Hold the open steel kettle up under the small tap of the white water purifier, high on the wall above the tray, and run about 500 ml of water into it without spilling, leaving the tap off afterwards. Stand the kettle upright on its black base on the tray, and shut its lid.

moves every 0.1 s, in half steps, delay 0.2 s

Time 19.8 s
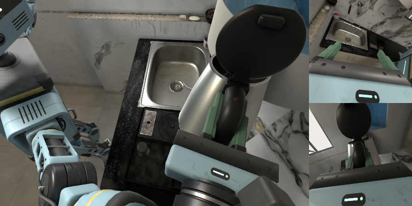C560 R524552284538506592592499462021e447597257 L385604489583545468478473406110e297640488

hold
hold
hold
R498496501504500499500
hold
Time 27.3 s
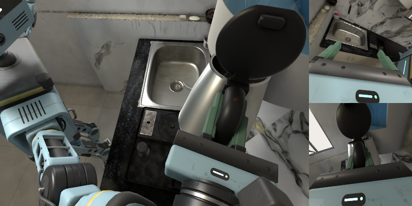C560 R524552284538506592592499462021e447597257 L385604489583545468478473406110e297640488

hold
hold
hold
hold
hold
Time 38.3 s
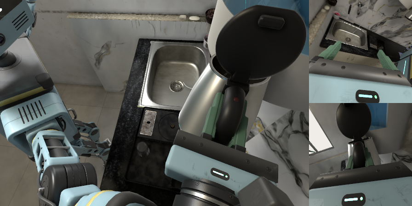C560 R524552284538506592592499462021e447597257 L385604489583545468478473406110e297640488

hold
hold
hold
hold
hold
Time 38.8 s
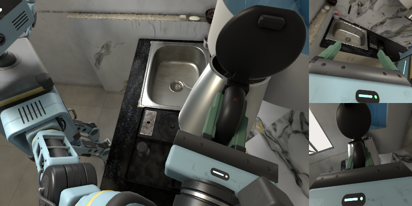C560 R524552284538506592592499462021e447597257 L385604489583545468478473406110e297640488

hold
hold
hold
hold
hold
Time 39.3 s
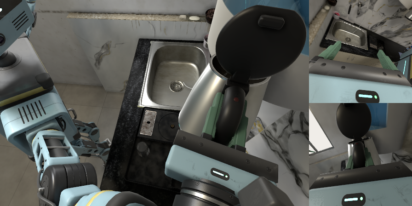C560 R524552284538506592592499462021e447597257 L385604489583545468478473406110e297640488

hold
hold
hold
hold
hold
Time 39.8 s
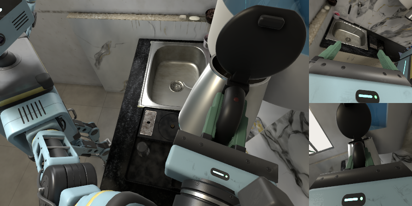C560 R524552284538506592592499462021e447597257 L385604489583545468478473406110e297640488

hold
hold
hold
hold
hold
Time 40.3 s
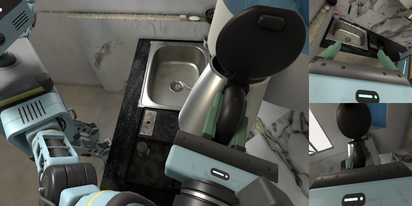C560 R524552284538506592592499462021e447597257 L385604489583545468478473406110e297640488

hold
hold
hold
hold
hold
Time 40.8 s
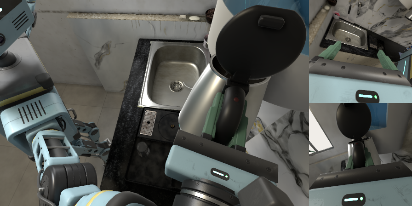C560 R524552284538506592592499462021e447597257 L385604489583545468478473406110e297640488

hold
hold
hold
hold
hold
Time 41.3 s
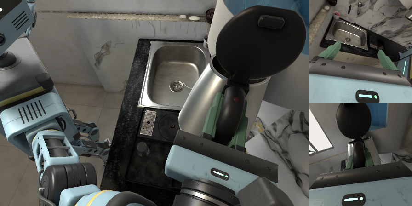C560 R524552284538506592592499462021e447597257 L385604489583545468478473406110e297640488

hold
hold
hold
hold
hold
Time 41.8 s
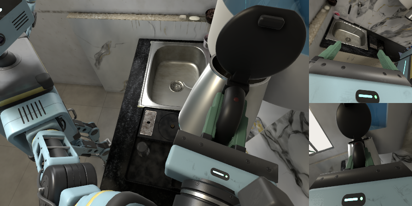C560 R524552284538506592592499462021e447597257 L385604489583545468478473406110e297640488

hold
hold
hold
hold
hold
